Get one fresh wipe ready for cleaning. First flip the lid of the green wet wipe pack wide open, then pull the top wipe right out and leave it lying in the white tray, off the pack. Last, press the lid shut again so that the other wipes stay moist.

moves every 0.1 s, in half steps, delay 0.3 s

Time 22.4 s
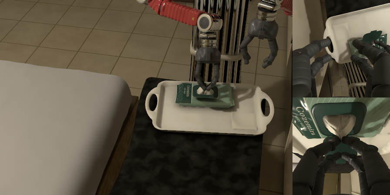C541 R549757566494587451599500489000t518494649i518509648m482506648r482493648e497706656 L586712543491598485406497534041t518529646i518471647m482471647r482529647e637693608

Rt500531480i500459471m500461471r500539471
Rm500462473r500538473
hold
hold
Ri500460472
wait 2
R500486503
R501474506
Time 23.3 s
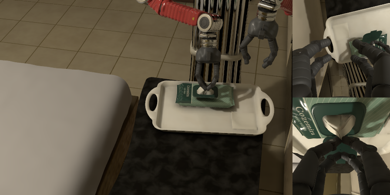C541 R549757566494587451599500489000t518495648i518508648m482504647r482495647e497706656 L586712543491598485406497534041t518529646i518471647m482471647r482529647e637693608

R501468506
R499468504
R499468504
R500468507
R500468507
R501470506
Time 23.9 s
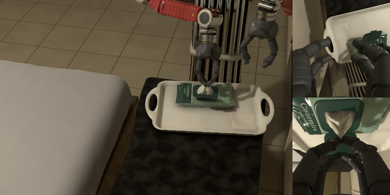C541 R549751567494587451599500489000t518495648i518508648m482504647r482495647e496705655 L586712543491598485406497534041t518529646i518471647m482471647r482529647e637693608

R500480503
R500490503
hold
hold
hold
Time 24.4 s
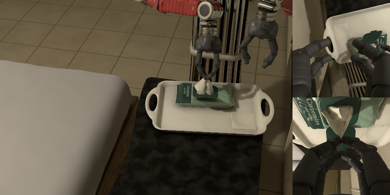C541 R549745568494587451599500489000t518495648i518508648m482504647r482495647e495704654 L586712543491598485406497534041t518529646i518471647m482471647r482529647e637693608

hold
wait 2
R500480503497500500500
R500464503494500501500
R500456503493500500500
R500456503492500501500
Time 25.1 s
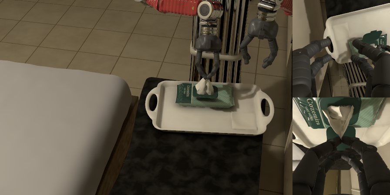C541 R549745568494587451599500489000t518495648i518508648m482504647r482495647e495704654 L586712543491598485406497534041t518529646i518471647m482471647r482529647e637693608

R499458504492500501500
R502456504492500501500
R501458506493500500500
R502460504493500500500
R500472503
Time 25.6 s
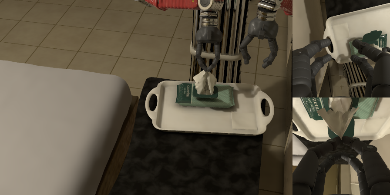C541 R549735568494583445599500489000t518495648i518508648m482504647r482495647e493703654 L586712543491598485406497534041t518529646i518471647m482471647r482529647e637693608

hold
hold
hold
hold
hold
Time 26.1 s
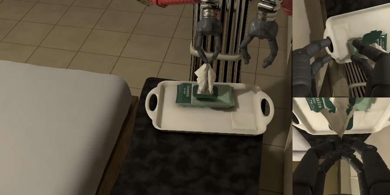C541 R549728569494581442599500489000t518495648i518508648m482504647r482495647e492702653 L586712543491598485406497534041t518529646i518471647m482471647r482529647e637693608

hold
hold
hold
hold
hold
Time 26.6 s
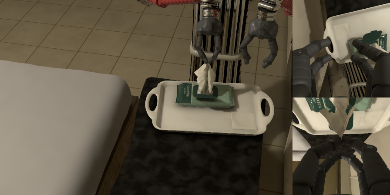C541 R549728569494581442599500489000t518495648i518508648m482504647r482495647e492702653 L586712543491598485406497534041t518529646i518471647m482471647r482529647e637693608

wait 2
R500474497497500500500
R499452492494500501500
R496440488492500501500
R495440489492500501500
R495436487492500501500
R495438487492500501500
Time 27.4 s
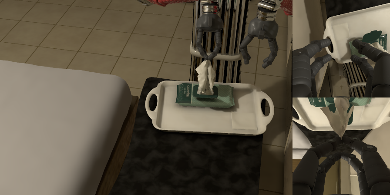C541 R549721567493579439599500489000t518495648i518508648m482504647r482495647e492700651 L586712543491598485406497534041t518529646i518471647m482471647r482529647e637693608

R495438487490500500500
R495438487490500500500
R496460492
hold
hold
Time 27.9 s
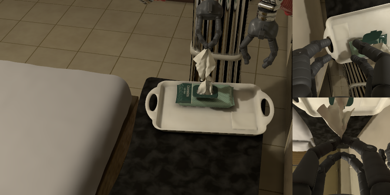C541 R547706563493574433599500489000t518495648i518508648m482504647r482495647e491695646 L586712543491598485406497534041t518529646i518471647m482471647r482529647e637693608

hold
hold
hold
hold
R500498503
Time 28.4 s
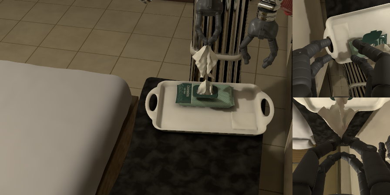C541 R547704563492573433599500489000t518495648i518508648m482504647r482495647e491694646 L586712543491598485406497534041t518529646i518471647m482471647r482529647e637693608

hold
hold
hold
hold
hold
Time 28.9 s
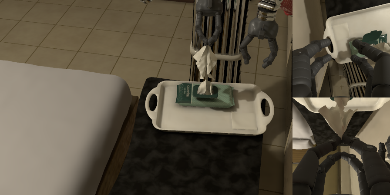C541 R547704563492573433599500489000t518495648i518508648m482504647r482495647e491694646 L586712543491598485406497534041t518529646i518471647m482471647r482529647e637693608

hold
hold
hold
hold
hold
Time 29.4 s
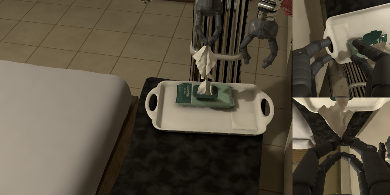C541 R547704563492573433599500489000t518495648i518508648m482504647r482495647e491694646 L586712543491598485406497534041t518529646i518471647m482471647r482529647e637693608

hold
hold
hold
hold
hold
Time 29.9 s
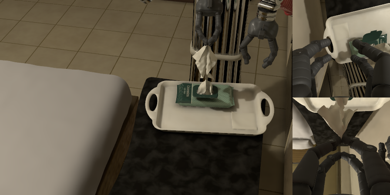C541 R547704563492573433599500489000t518495648i518508648m482504647r482495647e491694646 L586712543491598485406497534041t518529646i518471647m482471647r482529647e637693608

hold
hold
hold
hold
hold
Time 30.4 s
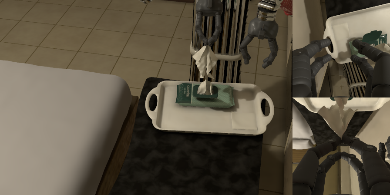C541 R547704563492573433599500489000t518495648i518508648m482504647r482495647e491694646 L586712543491598485406497534041t518529646i518471647m482471647r482529647e637693608

hold
hold
hold
hold
hold
